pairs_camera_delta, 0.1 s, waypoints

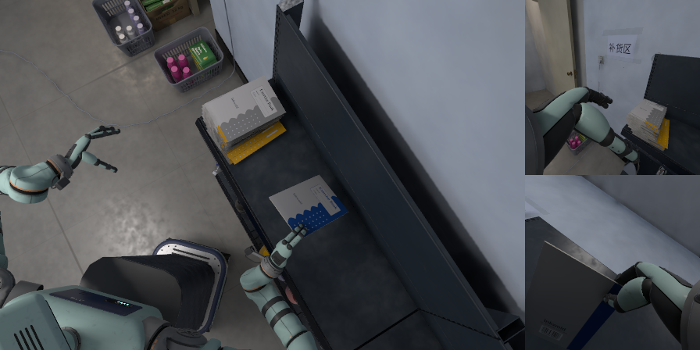R 105 147 995, 68 -66 33, 14 -33 -93, 0, tips 13 36 103, 18 45 105, 3 46 106. L -378 -63 930, 78 8 62, -2 99 -10, 81, tips 13 10 103, 18 -89 104, 3 -89 105. Camera 1182, 0 -20 -98

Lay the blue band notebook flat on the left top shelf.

R: position x=+28 y=+39 z=-8 rotation rx=+0.9 ry=+1.0 rz=+0.2 thumb thumb_x=+5 thumb_y=+24 thumb_z=-12 index index_x=-2 index_y=-21 index_z=-12 middle middle_x=+1 middle_y=-14 middle_z=-9 | L: position x=+0 y=+0 z=+0
